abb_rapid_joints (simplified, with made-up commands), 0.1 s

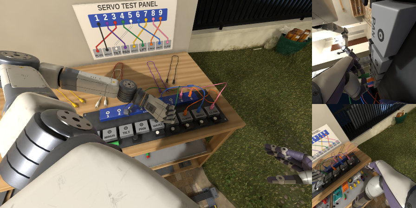R joints 14 67 -25 127 -91 40 -130, 426 -143 106, -21 82 -53, 98 15 -15, 96, tips 15 -12 123, 21 106 124, 4 106 125, -13 107 122, -28 104 102. L joints 31 87 -62 127 -19 23 7, 416 202 64, 78 -43 -46, 46 89 -5, 1, tips 15 -35 106, 18 -57 108, 7 -45 63, -10 -43 56, -22 -42 51. Torso joints 619. Base. Head 40 50. Camera 109 49 526, 49 41 -77, 64 -77 0
T_ROB_R: MoveAbsJ [13.8,67.2,-24.9,127.5,-91.1,40.1,-129.7], v10, fine, tool0;
T_ROB_R: g_MoveTo 96.0;
T_ROB_R: Set_thumb [15.0,-12.1,123.1];
T_ROB_R: Set_index [21.1,105.7,124.2];
T_ROB_R: Set_middle [4.0,106.3,125.3];
T_ROB_R: Set_ring [-12.5,106.7,121.6];
T_ROB_R: Set_little [-28.1,104.4,102.2];
T_ROB_L: MoveAbsJ [30.5,87.1,-62.0,127.1,-19.3,23.2,7.2], v10, fine, tool0;
T_ROB_L: g_MoveTo 1.3;
T_ROB_L: Set_thumb [15.4,-34.6,106.1];
T_ROB_L: Set_index [18.5,-56.6,107.7];
T_ROB_L: Set_middle [6.6,-45.1,62.6];
T_ROB_L: Set_ring [-10.2,-43.0,55.5];
T_ROB_L: Set_little [-21.9,-41.5,50.8];
Set_torso [619.0];
Set_base [0.0,0.0,0.0];
Set_head [39.9,50.1];

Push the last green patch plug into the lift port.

T_ROB_R: Set_thumb [14.9,-12.0,123.1];
T_ROB_L: MoveAbsJ [30.6,86.9,-62.2,127.0,-19.8,23.3,8.0], v20, fine, tool0;
T_ROB_L: g_MoveTo 0.0;
T_ROB_L: Set_thumb [16.6,-40.5,103.2];
T_ROB_L: Set_index [19.2,-50.7,104.8];
T_ROB_L: Set_middle [6.7,-44.8,63.2];
T_ROB_L: Set_ring [-10.6,-42.6,55.9];
T_ROB_L: Set_little [-21.4,-41.3,51.4];
Set_base [0.1,-0.1,0.0];
Set_head [39.8,50.0];
